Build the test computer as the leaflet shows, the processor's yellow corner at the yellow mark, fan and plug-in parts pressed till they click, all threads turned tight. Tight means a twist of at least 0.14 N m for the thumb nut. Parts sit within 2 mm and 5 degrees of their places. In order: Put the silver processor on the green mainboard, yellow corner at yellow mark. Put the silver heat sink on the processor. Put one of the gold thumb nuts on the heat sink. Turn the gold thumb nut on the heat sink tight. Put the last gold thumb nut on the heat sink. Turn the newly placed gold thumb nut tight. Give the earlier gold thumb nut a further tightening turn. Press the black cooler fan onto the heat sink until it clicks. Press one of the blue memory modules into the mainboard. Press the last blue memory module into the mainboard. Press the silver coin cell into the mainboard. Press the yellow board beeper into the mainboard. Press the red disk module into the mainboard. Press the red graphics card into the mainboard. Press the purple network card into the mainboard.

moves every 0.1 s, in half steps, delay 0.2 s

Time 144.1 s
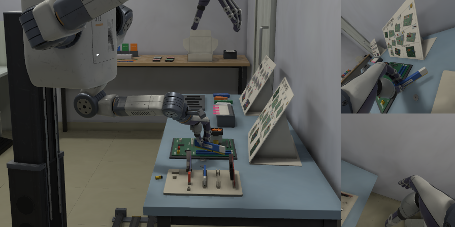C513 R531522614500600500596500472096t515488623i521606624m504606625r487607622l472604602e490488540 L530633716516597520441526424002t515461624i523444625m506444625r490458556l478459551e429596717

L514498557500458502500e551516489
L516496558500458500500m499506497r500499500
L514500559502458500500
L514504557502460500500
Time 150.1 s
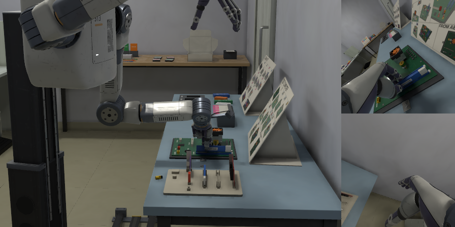C513 R531522614500600500596500472096t515488623i521606624m504606625r487607622l472604602e490488540 L534645740504599515495516401000t514460624i525445625m504444625r490457556l478459551e447602712

L498492502
hold
hold
L498496502t503475488i497511495m501512493
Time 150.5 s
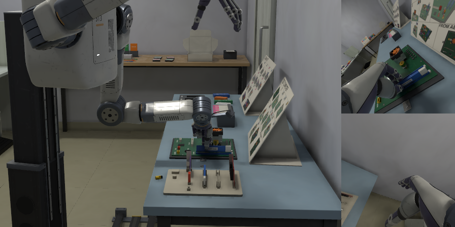C513 R532522614500600500596500472096t515488623i521606624m504606625r487607622l472604602e490488540 L534645741503599515494515401001t515460624i525445625m504445625r490457556l478459551e447602712

L498498502t501491497i499504499m501504498
Lt500501500i500499500m500499500
Lt500503500i500497500m499497500
Lt500504500i500495500m499495500
L500500500t500505500i499494500m500494500r500502503l500500503
Lt500505500i499497500m502497500r500503504l500501503
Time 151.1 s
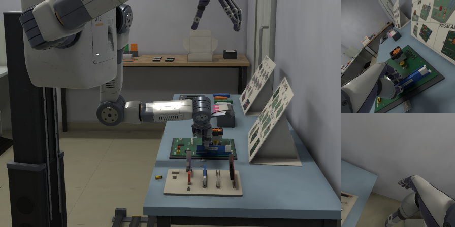C513 R532522614500600500596500472096t515488623i521606624m504606625r487607622l472604602e490488540 L534645741504599515494515401005t515463625i525443625m504443626r490457556l478459551e447602712

Lt500503500r500502507l501502506
Lt500501500l500501504
L501486496500502500500t500501500i500499500m501499500r500500504l500500503e499498508
L501462492500506500500r500500502l500500502e496496513
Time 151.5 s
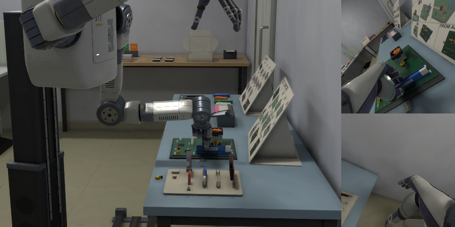C513 R531522614500600500596500472096t515488623i521606624m504606625r487607622l472604602e490488540 L534645741504599515494515401015t515468624i524438625m505438626r490460560l478460554e447602712

L497446478500514502500r500500502e488494516
L494450458498526502500r500500502e478494515
L494466442497536504500l501500501
L495480436497542504500
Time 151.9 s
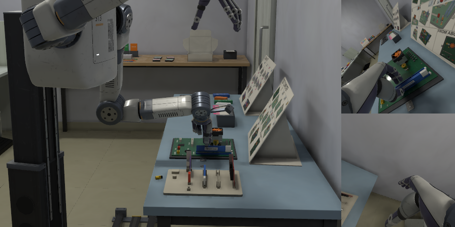C513 R532522614500600500596500472096t515488623i521606624m504606625r487607622l472604602e490488540 L534639739504599515490515402017t515469624i524438625m506438626r490460565l478460558e446601714

L495488436499542504500
L493492436499542504500l500501501
L493494434497542504500e477488521
L493494434497542504500e481486525
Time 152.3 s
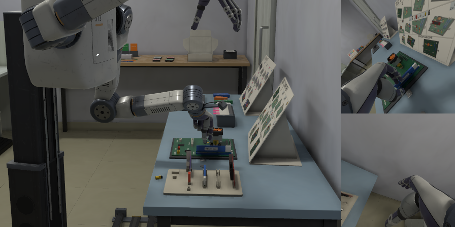C513 R531522614500600500596500472096t515488623i521606624m504606625r487607622l472604602e490488540 L533634727505599512465513407017t515469624i524437625m506437626r490460566l479460559e441600717

L495494436496540503500e485488524
L495492436496540503500e489488522
L495494436497542504500
L495494436497542504500
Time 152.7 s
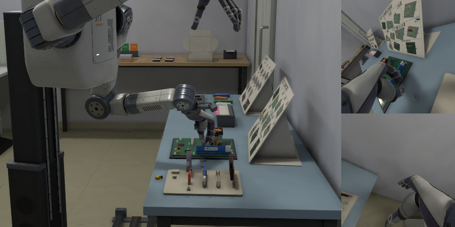C513 R531522614500600500596500472096t515488623i521606624m504606625r487607622l472604602e490488540 L532632715505599510441511420017t515469624i524437625m506437626r490460566l479461560e437597721

L495494436497542504500
L493492434497542504500
L493492436497542504500
L495494436497540504500e515492524
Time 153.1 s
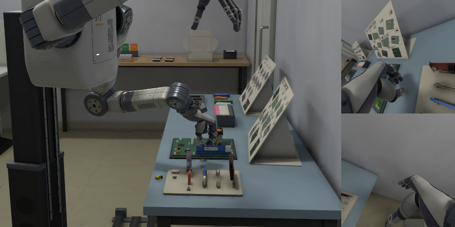C513 R531522614500600500596500472096t515488623i521606624m504606625r487607622l472604602e490488540 L531631702505600506421508439017t515469624i524437625m506437626r490460566l479461560e436596724

L495494436496540503500
L495492434496542503500
L495492436497542504500
L495492436497542504500
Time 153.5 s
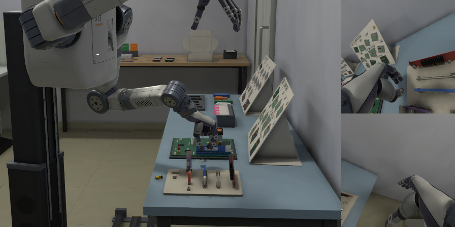C513 R531522614500600500596500472096t515488623i521606624m504606625r487607622l472604602e490487540 L530630690504600504407505463017t515469624i524437625m506437626r490460566l479461560e439594729

L496498438499540504500
L494508438499538504500
L497522450498532502500
L497536466496522503500
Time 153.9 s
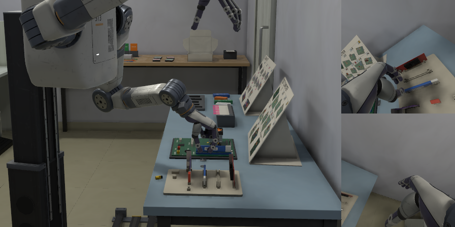C513 R531522614500600500596500472096t515488623i521606624m504606625r487607622l472604602e490488540 L529628677502600502401502490017t515469624i524437625m506437626r490460566l479461560e444594731

L500536484498512502500
hold
L500506498
hold
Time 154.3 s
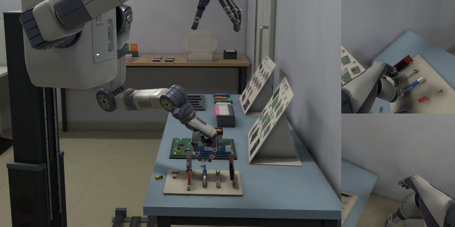C513 R532522614500600500596500472096t515488623i521606624m504606625r487607622l472604602e490488540 L528634670500600501400500506017t515469624i524437625m506437626r490460566l479461560e447594731

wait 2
L500518500e499498504
L500534500e494498503
L498544500e492500501
L500542500500500498500t500495500i500504500m500506500
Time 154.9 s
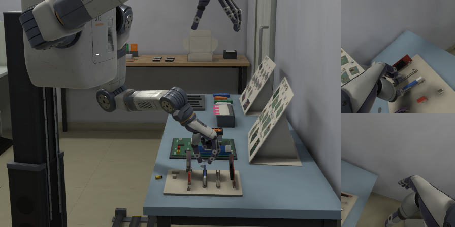C513 R531522614500600500596500472096t515488623i521606624m504606625r487607622l472604602e490487540 L529635669500600500400500507017t515469624i524437625m506437626r490460566l479461560e447594731

L500534500
L500526500t500495500i500504500m500506500
L500514500t500495500i500505500m500506499
Lt500495500m500506500
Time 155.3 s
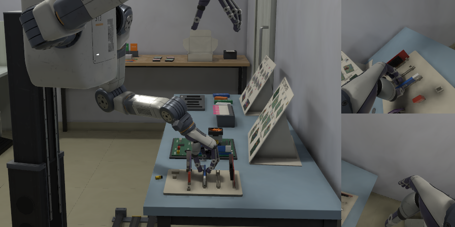C513 R531522614500600500596500472096t515488623i521606624m504606625r487607622l472604602e490488540 L528643669500600500400500507010t515466624i524440625m506442626r490460566l479461560e445594731

Lt500497500i500505500m500501500
Lt500500499
Lt501493497i499503499m499505497r500500499l500500499
Lt501486495i498505497m499508496r500500497l501500498
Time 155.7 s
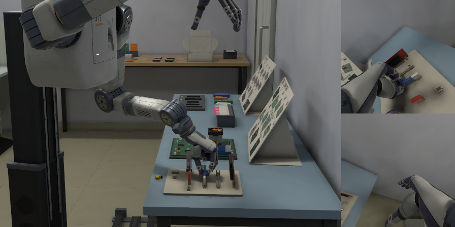C513 R531522614500600500596500472096t515488623i521606624m504606625r487607622l472604602e490488540 L529645669501600500400501507004t515463625i524444626m507445627r490460566l479461560e445594731

Lt502482494i498507497m499510495l501500497
Lr500500497
Lr500500497l501500497
L500486502t502485495r500500497
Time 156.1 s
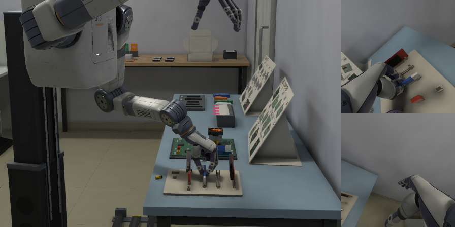C513 R532522614500600500596500472096t515488623i521606624m504606625r487607622l472604602e490488540 L528645669500600500400500507002t515462624i524445625m506445626r490460564l479461558e445594731

L501462504498498500500r500500497l501500498
L503444520500488500500r500500497l500500498
L506444542500474500500
L510458561500464500500t501484494r500499497l500499498
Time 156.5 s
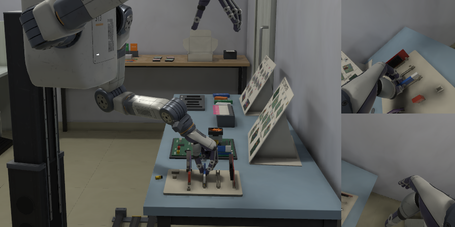C513 R532522614500600500596500472096t515488623i521606624m504606625r487607622l472604602e490488540 L529642670500600500400500506002t515462624i524445625m506445626r490460561l480461555e445594731

L511476569500460500500
L514492571500458500500e485502494
L512498573500458500500r499499499l500499499e487502492
L512498571500458500500e490504489
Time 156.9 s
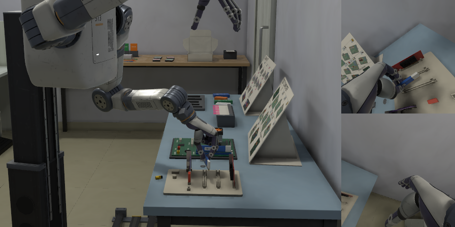C513 R531522614500600500596500472096t515488623i521606624m504606625r487607622l472604602e490488540 L530634680501600500401501486002t515462624i524445625m506445626r491459558l479460552e442593731

L512496571502458502500e492506485
L511498569502458500500i498508497r500499499l500499499e498508482
L514498571502458500500e500508484
L512498571500458500500
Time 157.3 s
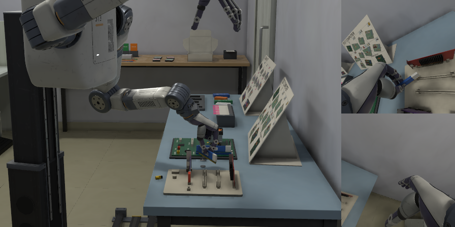C513 R531522614500600500596500472096t515488623i521606624m504606625r487607622l472604602e490488540 L532633694500600500409500459002t515462624i524445625m506445626r490459557l479459552e440594729

L514496571500458500500
L512498571500458500500
L512498571502458500500
L512498571502458502500
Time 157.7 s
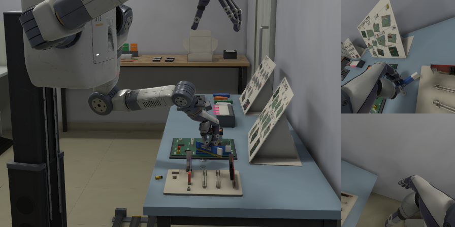C513 R532522614500600500596500472096t515488623i521606624m504606625r487607622l472604602e490488540 L535633707500600500424500435002t515462624i524445625m506445626r490458556l478459551e440596726

L511496569502458502500e527508488
L512496571500458500500e529506492
L512498571500458500500e531506494
L512498571500460500500
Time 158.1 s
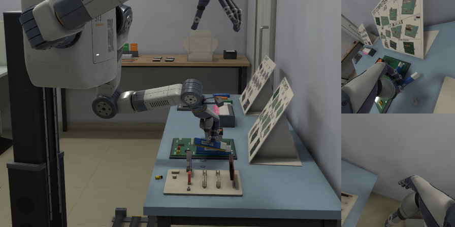C513 R531522614500600500596500472096t515488623i521606624m504606625r487607622l472604602e490488540 L537633721500600500445500416002t515462624i524445625m506445626r490458556l478459551e443598723

L514498571502460500500
L514498571502458500500
L511502569502458500500
L510512557500466500500
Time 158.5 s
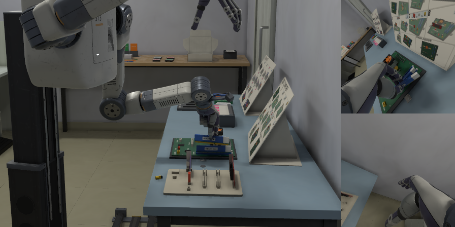C513 R531522614500600500596500472096t515488623i521606624m504606625r487607622l472604602e490488540 L539632735500600500470500405002t515462624i524445625m506445626r490458556l478459551e449599721

L505530538500478500500
L503536520500488500500
L501528508
L500516502
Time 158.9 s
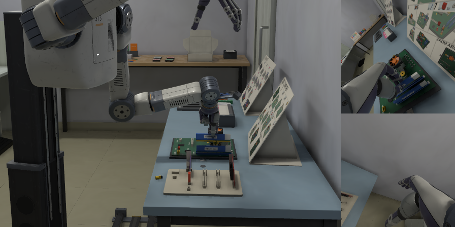C513 R532522614500600500596500472096t515488623i521606624m504606625r487607622l472604602e490488540 L541635746500600500492500400002t515462624i524445625m506445626r490458556l478459551e456600720

L500512500
L500510500
L500506500
hold
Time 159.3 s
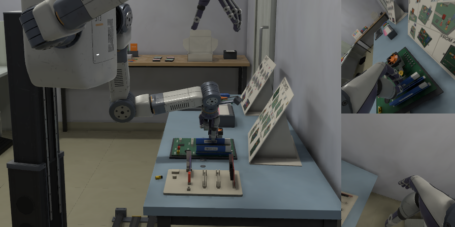C513 R531522614500600500596500472096t515488623i521606624m504606625r487607622l472604602e490488540 L541639747500600500495500400002t515462624i524445625m506445626r490458556l478459551e456600718

hold
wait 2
Lt500485495r500499500
hold
hold
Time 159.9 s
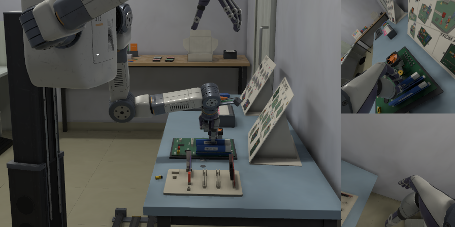C513 R531522614500600500596500472096t515488623i521606624m504606625r487607622l472604602e490488540 L541640747500600500495500400002t515462624i524445625m506445626r490458556l478459551e456600718

L504504497503502506500
L508510497505504509500
L508514497e515496508
L504516499503502504500
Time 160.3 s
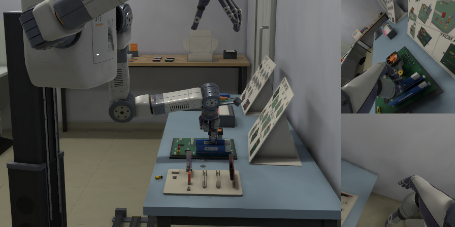C513 R531522614500600500596500472096t515488623i521606624m504606625r487607622l472604602e490488540 L541640747499600500494500400002t514462624i524445625m506445626r490457556l478459551e456600718

L500512500
L496510501499500496500
L496506501499500494500
L496504501499500492500
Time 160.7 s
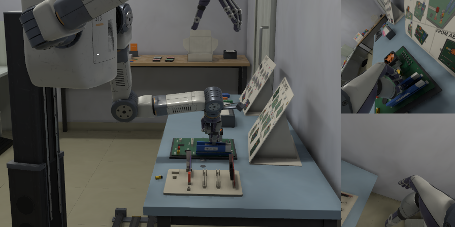C513 R532522614500600500596500472096t515488623i521606624m504606625r487607622l472604602e490488540 L542643747495600503492502400002t514462624i524445625m506445626r490457556l478459551e458600719

hold
hold
hold
hold
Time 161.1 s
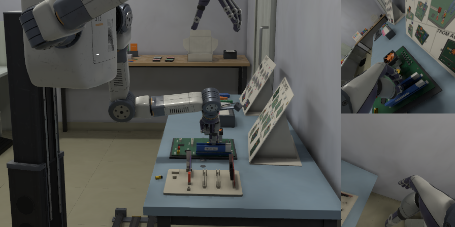C513 R531522614500600500596500472096t515488623i521606624m504606625r487607622l472604602e490488540 L542644747500600502493502400002t514462624i524445625m506445626r490457556l478459551e456600719

hold
L500506498t502476490i497512495m499512494
L500510498t504468484i496516492m499516491
L500514500
L498516500i497517492m500517491
L498520500
